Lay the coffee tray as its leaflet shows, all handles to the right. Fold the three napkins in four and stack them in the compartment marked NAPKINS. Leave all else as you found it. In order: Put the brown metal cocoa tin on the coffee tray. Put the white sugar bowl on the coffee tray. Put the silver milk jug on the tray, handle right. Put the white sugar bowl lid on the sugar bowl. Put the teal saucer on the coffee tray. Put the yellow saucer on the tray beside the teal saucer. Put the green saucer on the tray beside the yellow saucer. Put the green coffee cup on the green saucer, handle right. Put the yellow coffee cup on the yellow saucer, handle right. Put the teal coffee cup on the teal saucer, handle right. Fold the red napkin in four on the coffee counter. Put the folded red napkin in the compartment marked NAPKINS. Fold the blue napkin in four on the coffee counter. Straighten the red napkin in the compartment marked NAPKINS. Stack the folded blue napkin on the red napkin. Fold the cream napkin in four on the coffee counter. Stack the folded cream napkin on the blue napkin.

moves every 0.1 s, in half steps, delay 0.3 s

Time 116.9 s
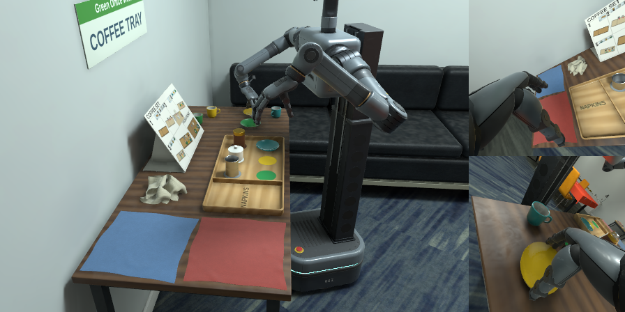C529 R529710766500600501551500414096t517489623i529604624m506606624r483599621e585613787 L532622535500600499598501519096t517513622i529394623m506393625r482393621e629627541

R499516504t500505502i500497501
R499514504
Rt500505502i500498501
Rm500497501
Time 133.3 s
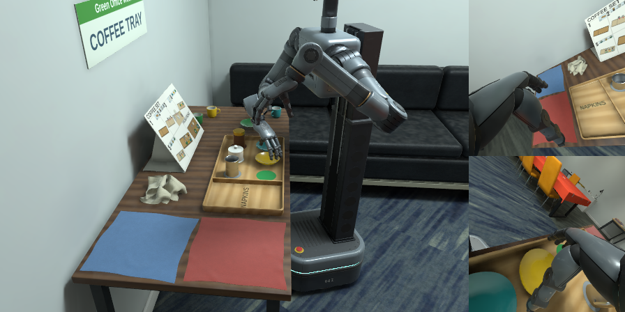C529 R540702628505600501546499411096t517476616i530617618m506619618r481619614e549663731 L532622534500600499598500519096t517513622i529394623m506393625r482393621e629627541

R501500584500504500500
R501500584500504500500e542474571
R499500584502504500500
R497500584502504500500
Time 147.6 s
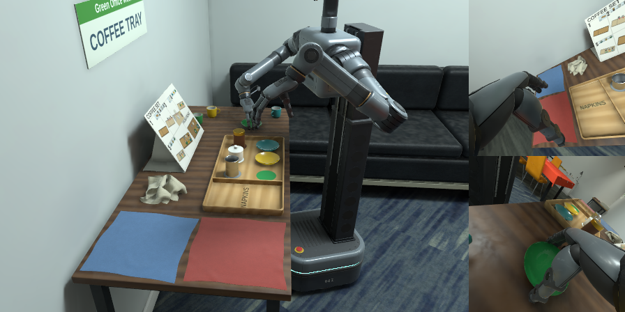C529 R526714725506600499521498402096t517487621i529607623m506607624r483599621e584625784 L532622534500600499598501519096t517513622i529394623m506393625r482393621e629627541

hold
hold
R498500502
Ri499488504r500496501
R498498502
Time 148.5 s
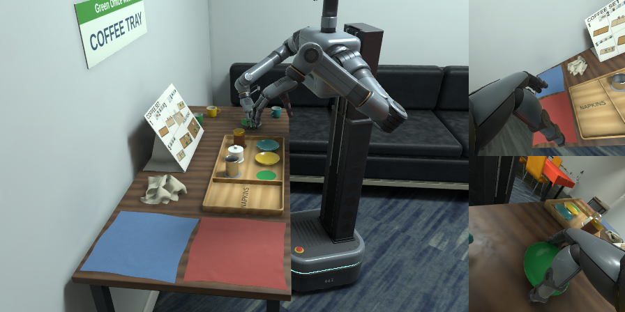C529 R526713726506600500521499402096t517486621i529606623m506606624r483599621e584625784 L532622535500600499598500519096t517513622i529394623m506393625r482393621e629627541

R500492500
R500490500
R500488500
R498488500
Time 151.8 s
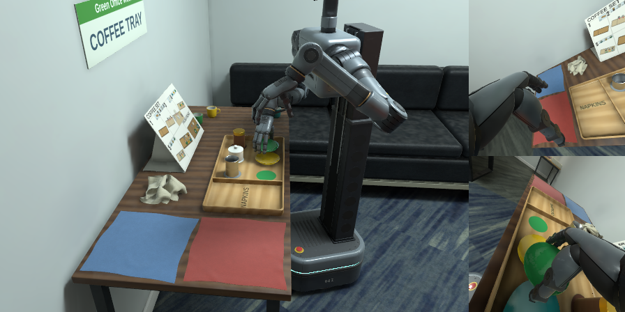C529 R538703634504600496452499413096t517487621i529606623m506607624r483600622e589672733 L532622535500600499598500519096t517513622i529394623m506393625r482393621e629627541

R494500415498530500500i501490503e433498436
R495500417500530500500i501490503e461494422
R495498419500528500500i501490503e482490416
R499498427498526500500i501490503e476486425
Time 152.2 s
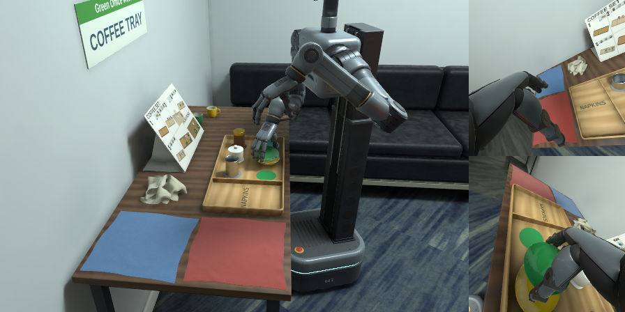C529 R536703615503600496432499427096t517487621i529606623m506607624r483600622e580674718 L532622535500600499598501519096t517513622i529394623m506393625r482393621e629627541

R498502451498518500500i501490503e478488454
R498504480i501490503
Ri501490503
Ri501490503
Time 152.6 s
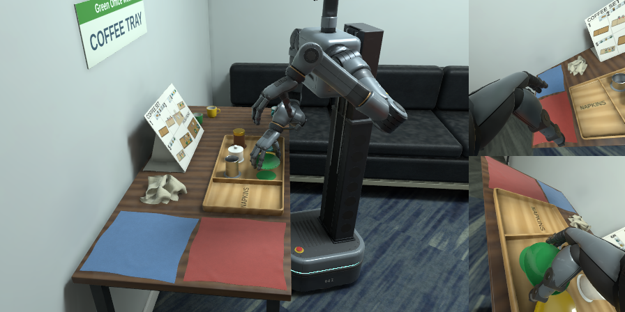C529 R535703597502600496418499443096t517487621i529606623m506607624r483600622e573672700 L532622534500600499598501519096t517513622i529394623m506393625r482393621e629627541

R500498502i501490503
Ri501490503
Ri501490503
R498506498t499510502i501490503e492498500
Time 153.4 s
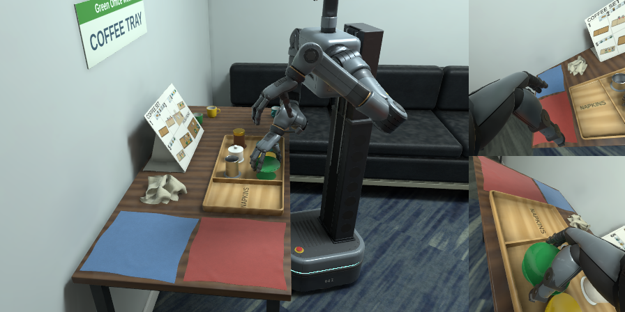C529 R535704594502600495416499446096t517487621i529606623m506607624r483600622e571671698 L532622534500600499598500519096t517513622i529394623m506393625r482393621e629627541

R497510495i501490503e482494500
R500506498500500498500i501490503e489496498
Ri501490503
Ri501491503
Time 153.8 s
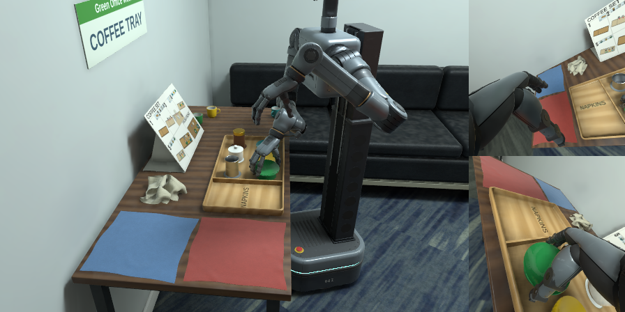C529 R534707593502600495416499446096t517487621i529606623m506607624r483600622e566670698 L532622534500600499598500519096t517513622i529394623m506393625r482393621e629627541

Ri501491503
R500500500i501491503
R500502500i501491503e492500502
R500504500i501491502e484498501
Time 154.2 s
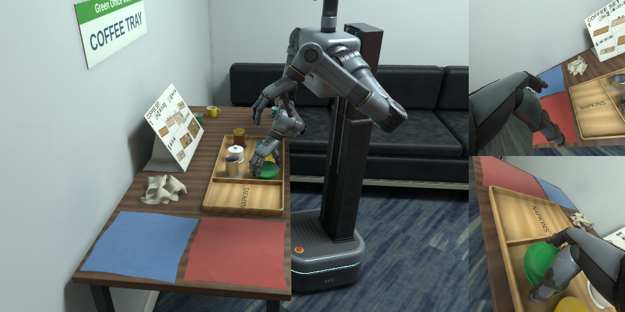C529 R534708593503600495416499446096t517487621i529606623m506607624r483600622e565669698 L532622535500600499598501519096t517513622i529394623m506393625r482393621e629627541

R500504500i501491502e482496502
R500504500i501491502e482494504
R500504502i501492502e482494504
R500504500i501493502e482494502
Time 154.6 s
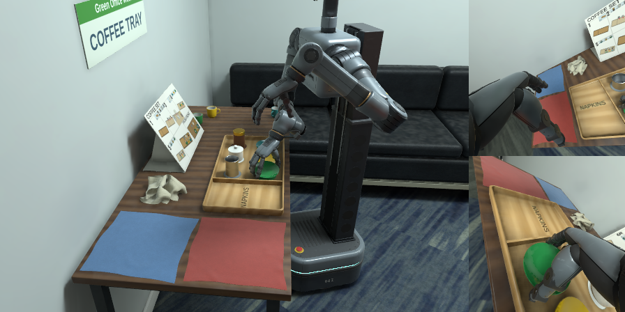C529 R534709593502600495416499446096t517487621i529606624m506607624r483600622e563669698 L532622535500600499598500519096t517513622i529394623m506393625r482393621e629627541

R500504500i501493502e484494501
R500504500i501493502e486494501
R500504500i501493502e490496500
R500504502t500510502i501493502r500497500
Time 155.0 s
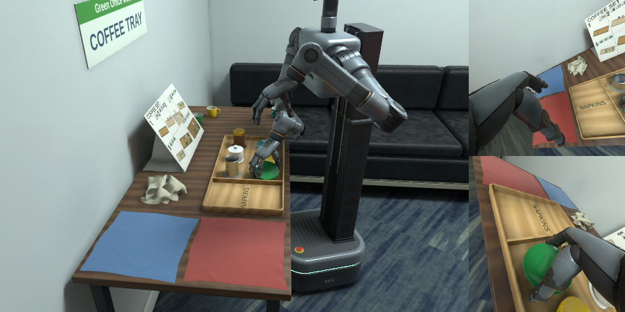C529 R534710593502600495416499446096t516487621i529605624m506607624r483599622e559668699 L532622535500600499598501519096t517513622i529394623m506393625r482393621e629627541

R500504502i501493502
R500504500i501493502
R500504500i501493502r500496501
R500500500i501493502r500496501
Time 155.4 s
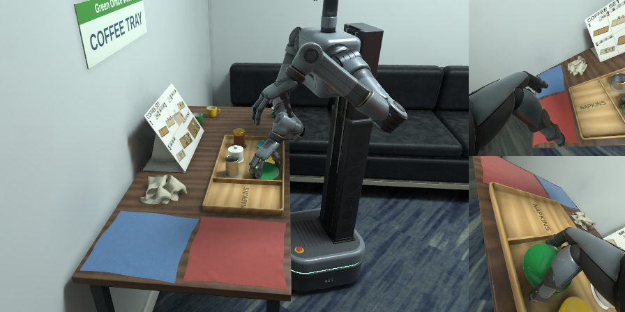C529 R534711593502600495416499446096t516487621i529605624m506607624r483599622e557667699 L532622534500600499598500519096t517513622i529394623m506393625r482393621e629627541

Ri501493502r500496501
R500500500i501493502r500497501
Ri501493502r500497501
Ri501493502r500497500
Rt501511502i501493502r499498500
Rt501509502i501494502r500498500
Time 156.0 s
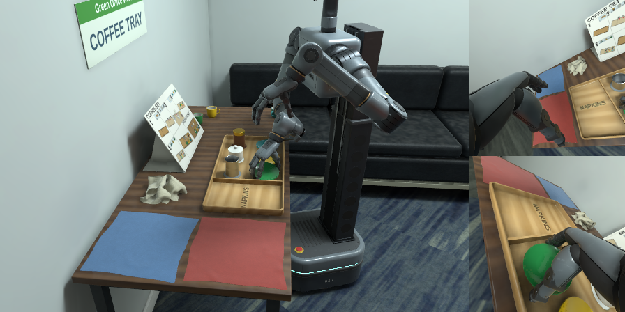C529 R534711593502600495416499446096t516487621i529605624m506607624r483599622e558667699 L532622535500600499598500519096t517513622i529394623m506393625r482393621e629627541

Rt500504501i501498501m500499500r500499501
Rt499499500i500501500m500501500r500500501
Rt499498499m500501499r500501500
Rt499498499i500501500m500502499r500501500
Rt500498498i500502499m500502498r500502500
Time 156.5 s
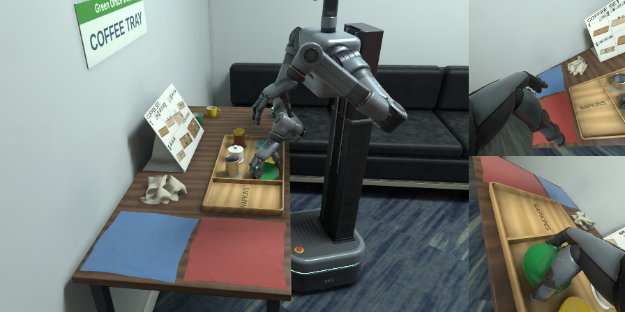C529 R534711593502600495416499446096t517487621i529606624m506607624r483599622e558667699 L532622535500600499598501519096t517513622i529394623m506393625r482393621e629627541

Rt500497498i500504498m500504497r500504500
Rt500497498
Ri501506497m500503499r499507497
Rt501499500m500502500r499510495
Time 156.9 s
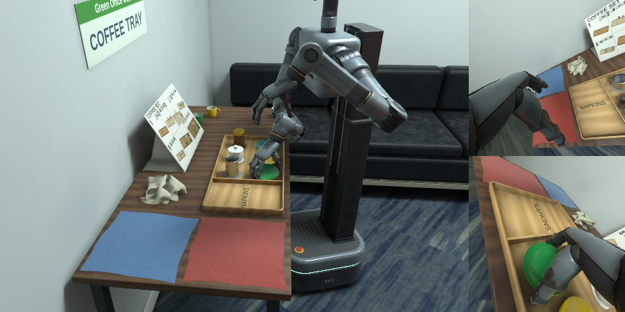C529 R534711593502600495416499446096t516484619i529607623m506610622r483601622e558667699 L532622535500600499598500519096t517513622i529394623m506393625r482393621e629627541

Rt501499500i500503498m500502500
Rt501499500
Rt500499500r500502499
Rt500499500
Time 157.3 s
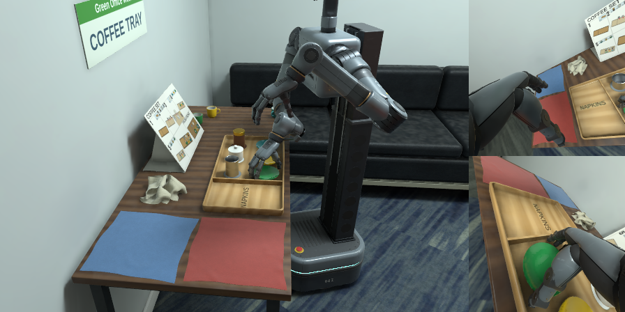C529 R534711593502600495416499446096t516481617i530614620m506614620r482609619e558667699 L532622535500600499598500519096t517513622i529394623m506393625r482393621e629627541

R500492500
R500480500
R500472502500498500500
R501470504500496502500
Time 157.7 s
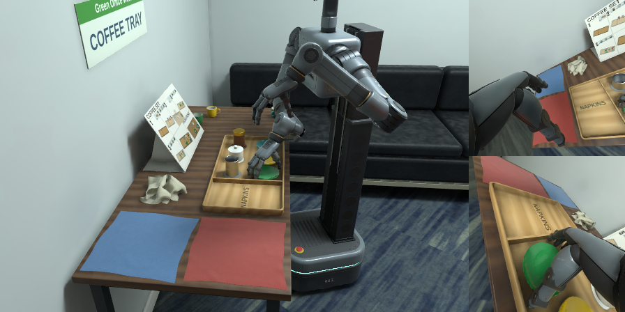C529 R534711593502600495416499446096t517480618i530614619m506615620r481614617e558667699 L532622535500600499598500519096t517513622i529394623m506393625r482393621e629627541

R501470506500492502500
R502470508500488500500
R502472510500486500500
R500474510502486500500
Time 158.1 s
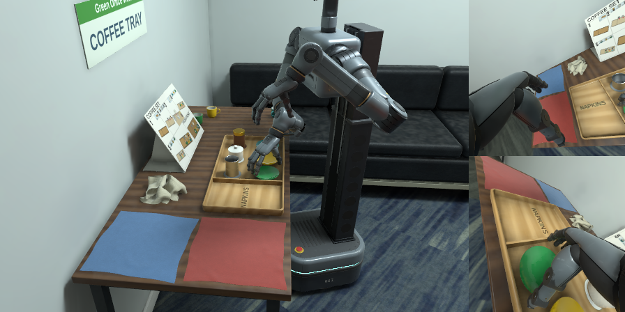C529 R534705593502600495417499444096t517480618i530614619m506615620r481614617e557667699 L532622535500600499598500519096t517513622i529394623m506393625r482393621e629627541

R499482506
R500492502500496500500
hold
hold
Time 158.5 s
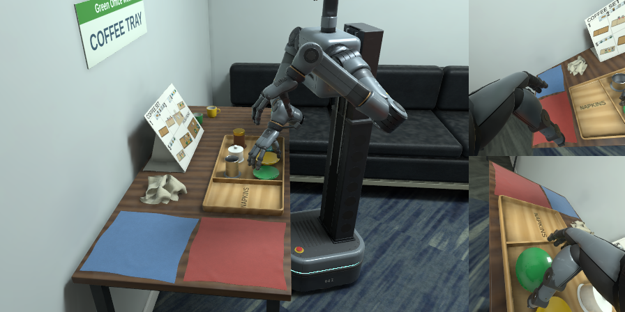C529 R534699595502600496423499436096t517480618i530614619m506615620r481614617e554667702 L532622535500600499598501519096t517513622i529394623m506393625r482393621e629627541

hold
Ri500499500
Rt500502502i500497502m500498501r501484503
Rt500505503i499494503m500496502r504455497
Rt500507504i499492504m500494504r505433470
Rt500506503i499495503m500494504r504447453
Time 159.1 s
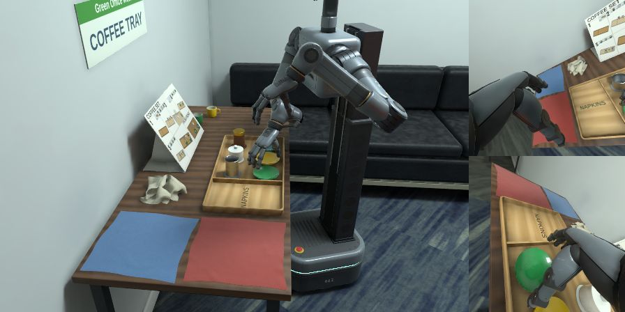C529 R534699595502600496424499435096t517480618i530614619m506615620r481614617e554667702 L532622535500600499598500519096t517513622i529394623m506393625r482393621e629627541

Rm500496502r501474456
hold
hold
R500490508t500502500i499494501m500498500r500499497
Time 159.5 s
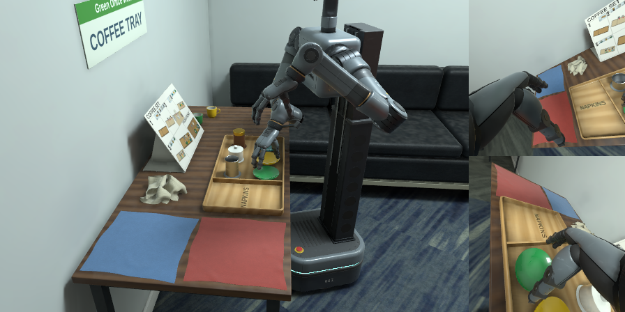C529 R534699595502600496424499435096t517486621i529607623m506608624r487543582e554667702 L532622535500600499598500519096t517513622i529394623m506393625r482393621e629627541

R497478517502496502500t500505501i499491501m500495500
R498466527502494502500t500504501i499492501m500495500
R497456535502492502500t500507501m500495500e483496524
R493448544505490503500m500495500e478492531
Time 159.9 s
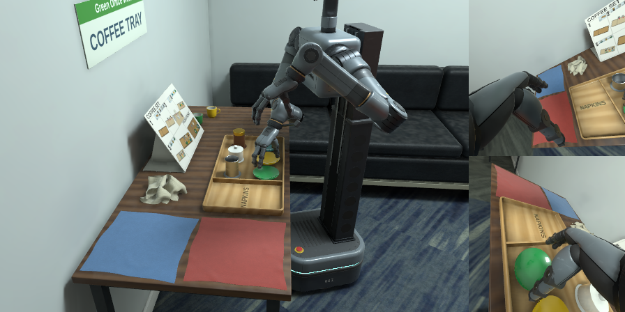C529 R534697596502600496424499435096t517488622i529602624m506606624r487540567e554667703 L532622534500600499598500519096t517513622i529394623m506393625r482393621e629627541

R489440553505488503500t500505501i500498500m500499500e479492535
R481446565504486501500t500508501i500496500m500497500r500501498e480492551
R469458576502484502500t499500500i500501500r500501500e481490567
R458474582502484502500i500502500r500500501e486486581
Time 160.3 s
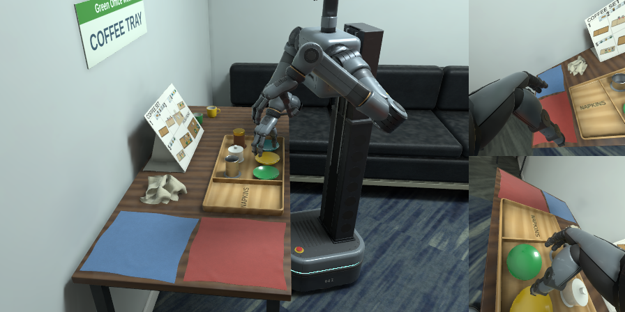C529 R533687605500600498429499430086t517496623i528597625m506599624r487540566e551666708 L532622534500600499598501519096t517513622i529394623m506393625r482393621e629627541

R453488586502484500500e492482588
R448496584502482500500
R448500584500482500500
R448500584500484500500
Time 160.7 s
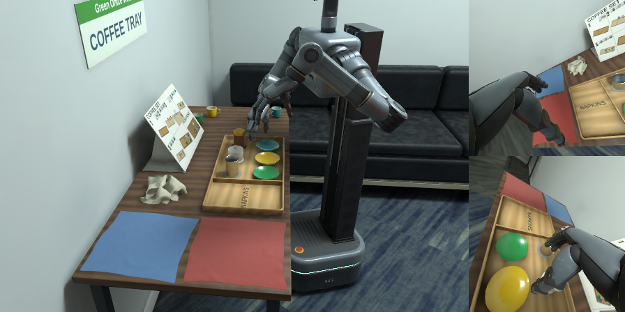C529 R526679622499600500438499422083t517497624i528597625m506597624r487540566e547663723 L532622535500600499598501519096t517513622i529394623m506393625r482393621e629627541

R448500584500484500500
R448500583502484500500
R448502583502484500500
R446500583500482500500
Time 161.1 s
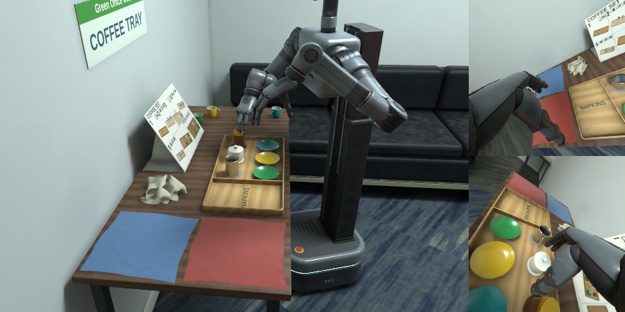C529 R514679640499600500449499414084t517497624i528597625m506597624r487540567e547657743 L532622535500600499598501519096t517513622i529394623m506393625r482393621e629627541

R446500585500482500500
R448500584500484500500
R448502584500484500500
R448500583502484498500
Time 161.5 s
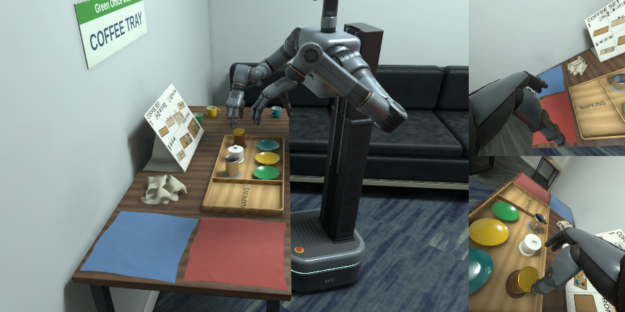C529 R503678659499600500461499408084t516497624i528597625m506597624r487540567e549647759 L532622535500600499598501519096t517513622i529394623m506393625r482393621e629627541

R448500584502484498500
R448500583500482500500
R450502582500482500500
R448500584500482500500
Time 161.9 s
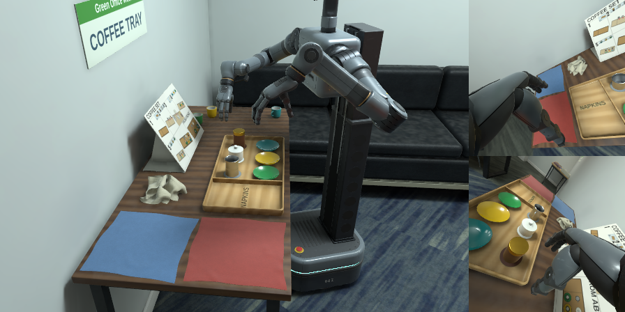C529 R491678678500600500473500404084t516496624i528597625m506597624r487540567e551635770 L532622535500600499598501519096t517513622i529394623m506393625r482393621e629627541

R448500584500482500500
R448500583502484500500
R448500583502484500500
R448500583502482500500
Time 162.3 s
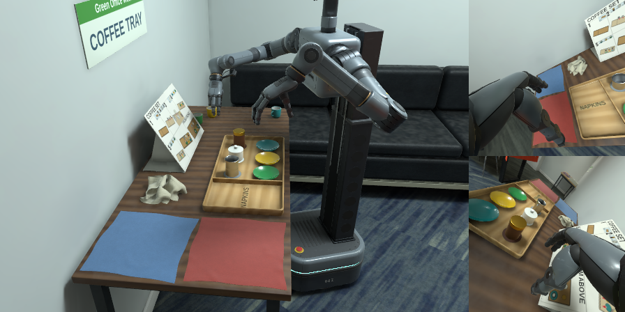C529 R480678696499600499486499401084t516496624i528597625m506597624r487540567e552628774 L532622535500600499598501519096t517513622i529394623m506393625r482393621e629627541

R448500583500482500500
R448502583500482500500
R449506580502484500500
R451516570502486502500
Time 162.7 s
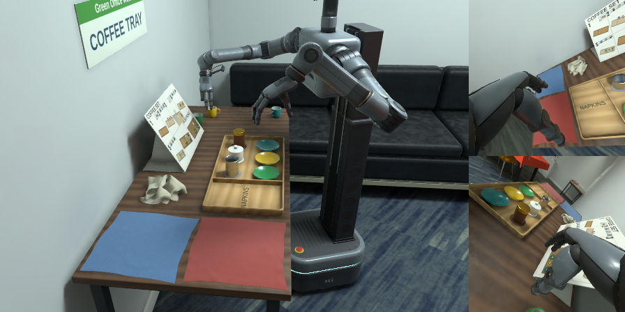C529 R468678715500600500499500400084t516496624i528597625m506597624r487540567e548627772 L532622535500600499598501519096t517513622i529394623m506393625r482393621e629627541

R454530555502490502500
R465542530502494500500
R476546511
R484540503
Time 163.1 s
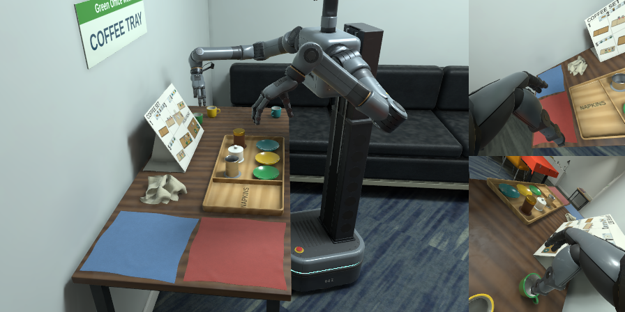C529 R457681731499600499511499401084t516496624i528597625m506597624r487540567e539626766 L532622535500600499598501519096t517513622i529394623m506393625r482393621e629627541

R488528502
R494514501
hold
hold
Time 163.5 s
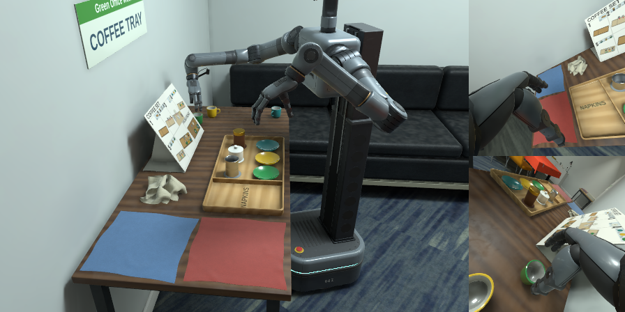C529 R452690734500600500513500401084t516496624i528597625m506597624r487540567e532629758 L532622535500600499598500519096t517513622i529394623m506393625r482393621e629627541

hold
R498512502
R498526502
R498536502
R496544503
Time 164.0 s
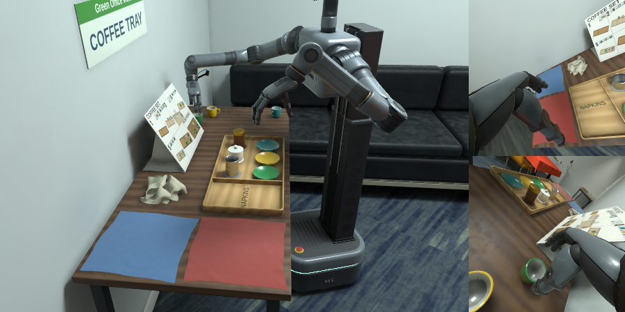C529 R451691734500600500512500401084t516496624i528597625m506597624r487540567e531629757 L532622535500600499598501519096t517513622i529394623m506393625r482393621e629627541

R498546502
R500544500
R500536500
R500526500
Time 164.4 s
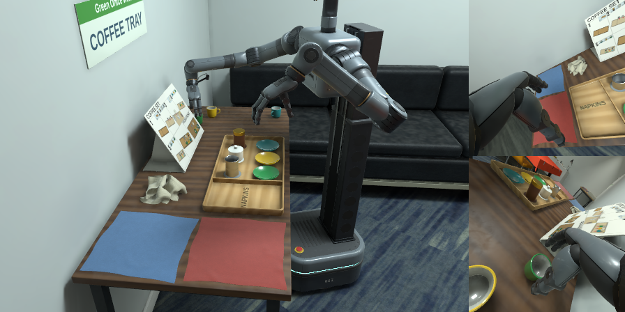C529 R451698735500600500512500401084t516496624i528597625m506597624r487540567e529631753 L532622535500600499598501519096t517513622i529394623m506393625r482393621e629627541

R500512500
R500504500
hold
hold
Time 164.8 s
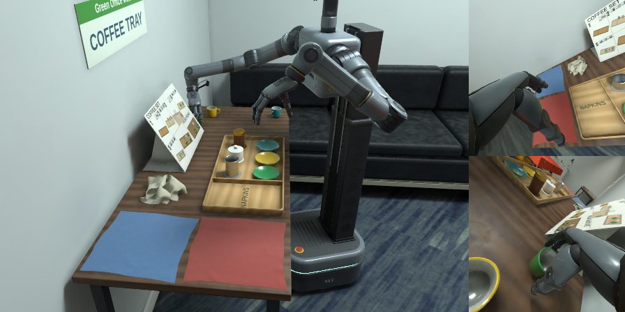C529 R451707735500600500512500401084t516496624i528597625m506597624r487540567e527633749 L532622535500600499598501519096t517513622i529394623m506393625r482393621e629627541

Rt500503500i500497500m500497500
Rt500505500i500495500m500495500
Rt500505500m500495500
Rt500505500i500495500m500495500
Rt500505500i500495500m500495500
Rt500505500i500495500m500495500
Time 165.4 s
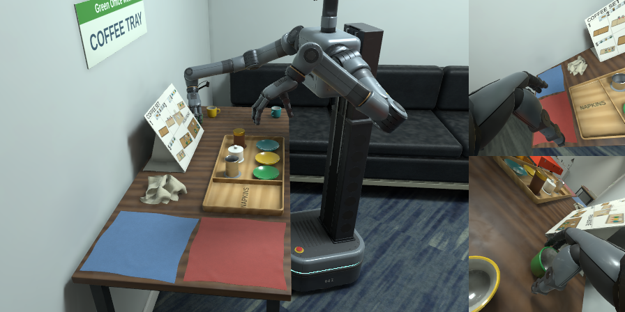C529 R451707735500600500512500401078t517499624i528594625m506594624r487540567e527633748 L532622535500600499598500519096t517513622i529394623m506393625r482393621e629627541

Rt500505500i500495500m500495500
Rt500504500i500495500m500495500
Rt500504500i500495500m500495500
Rt500504500i500495500m500495500
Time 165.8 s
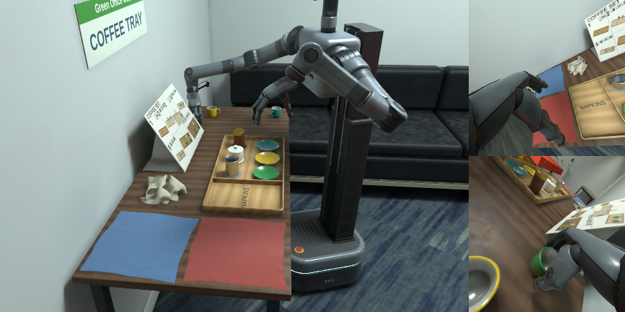C529 R451707735500600500512500401066t517505624i527588625m506588624r487540567e527633748 L532622535500600499598500519096t517513622i529394623m506393625r482393621e629627541

Rt500504500i500495500m500495500
Rt500504500i500495500m500495500
Rt500504500i500495500m500495500
Rt500499500i500499500m500499500
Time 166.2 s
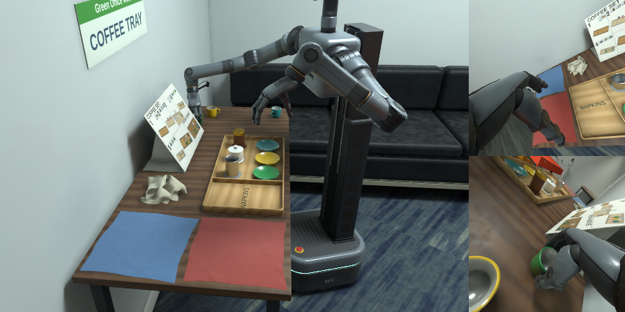C529 R451707735500600500512500401055t517510624i527582625m506582624r487540567e527633748 L532622535500600499598500519096t517513622i529394623m506393625r482393621e629627541

Rt500505500i500499500m500499500r500500499
Rt501511499i500496499m500497499r500500497
Rt501515498i500494499m500495498
Rr500500497
Rt501513499i499492500m500492499r500500497
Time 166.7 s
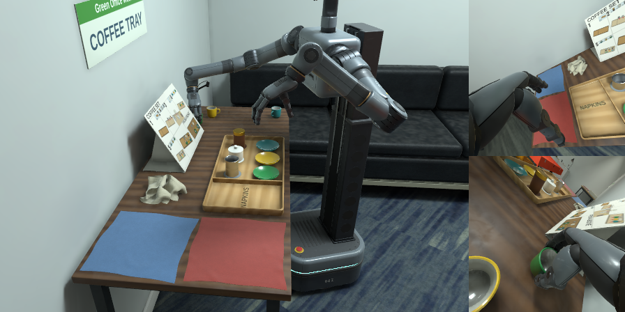C529 R451707735500600500512500401050t517511624i526578625m506578625r487540567e527633748 L532622535500600499598500519096t517513622i529394623m506393625r482393621e629627541

Ri499492499r500500497
Rr500500497
R500496500t501514498r500500497
R500486500
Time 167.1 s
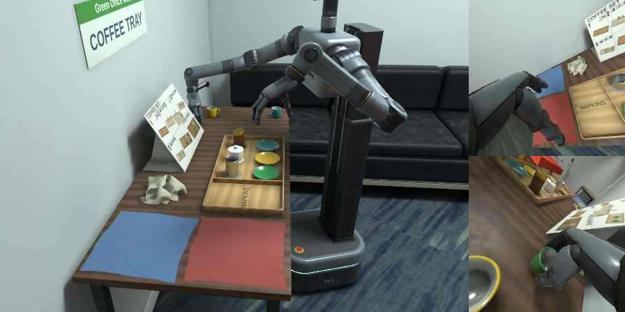C529 R451707735500600500512500401048t517514623i526578625m506578624r487540563e527633748 L532622535500600499598500519096t517513622i529394623m506393625r482393621e629627541

R500472500m500494498r500501498
R500458502
R500446502
R502432500m500494499r500501499e511476532
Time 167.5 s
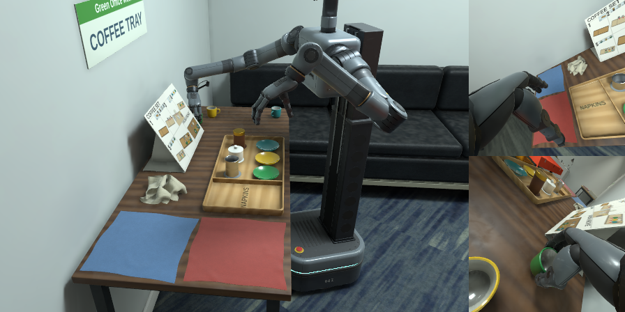C529 R451706735500600500512500401047t517513624i526577624m506577625r487540559e528633749 L532622535500600499598500519096t517513622i529394623m506393625r482393621e629627541

R503422495
R513424483500504500500
R526432468500506500500
R539452451500512498500
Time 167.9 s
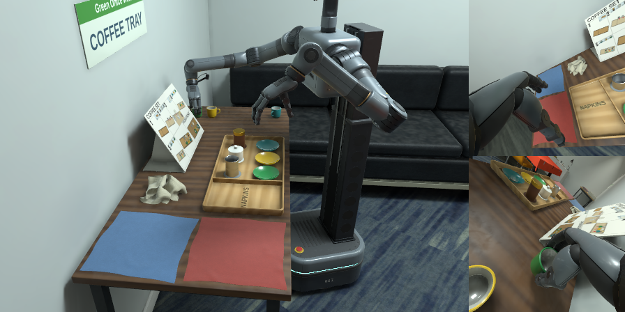C529 R451694735500600500512500401047t517513623i526577624m506577624r487541558e530630755 L532622535500600499598500519096t517513622i529394623m506393625r482393621e629627541

R548474437498516498500
R553488432498518500500r500501499
R555492429500518500500e542496534
R555496429498516500500e534494527
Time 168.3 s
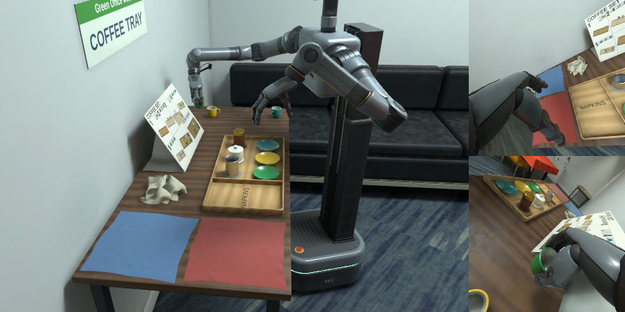C529 R456680728500600501507501400047t517514623i526577624m506578625r487542557e537627764 L532622535500600499598500519096t517513622i529394623m506393625r482393621e629627541

R553496430498516500500
R553496430498516498500
R553496430500516498500
R553494430500518500500
